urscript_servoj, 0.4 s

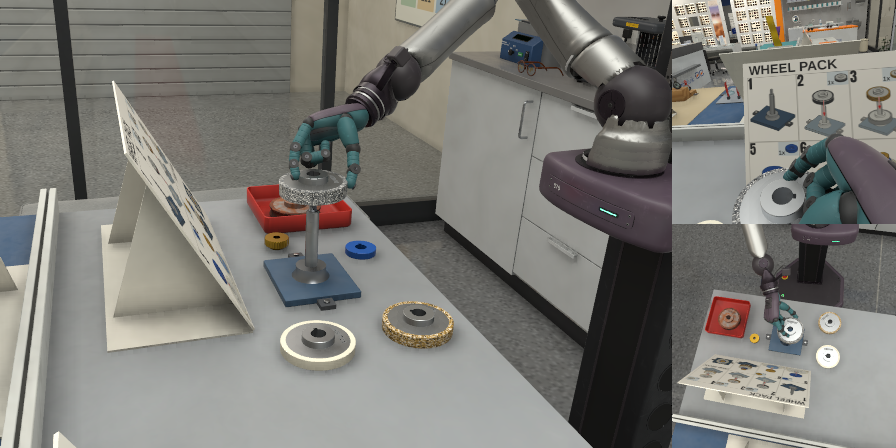R joints 81 59 71 115 22 0 -36, 568 -68 185, 31 64 -70, 94 -29 15, 46, tips 14 5 125, 14 86 125, 6 45 63, -10 42 56, -22 42 51. Torso joints 718. Base. Camera 935 792 504, -38 -84 -39, -92 40 5
servoj([1.4141, 1.0244, 1.2448, 2.0007, 0.3846, -0.0010, -0.6302])
rq_move(134)
set_thumb([0.014, 0.005, 0.125])
set_index([0.014, 0.086, 0.125])
set_middle([0.006, 0.045, 0.063])
set_ring([-0.010, 0.042, 0.056])
set_little([-0.022, 0.042, 0.051])
set_torso([0.718])
set_base([0.000, 0.000, 0.0000])

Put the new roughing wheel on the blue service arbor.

servoj([1.4714, 1.0634, 1.2268, 1.9829, 0.3423, 0.0785, -0.6669])
rq_move(175)
set_thumb([0.016, 0.036, 0.121])
set_index([0.017, 0.056, 0.121])
set_ring([-0.010, 0.043, 0.056])
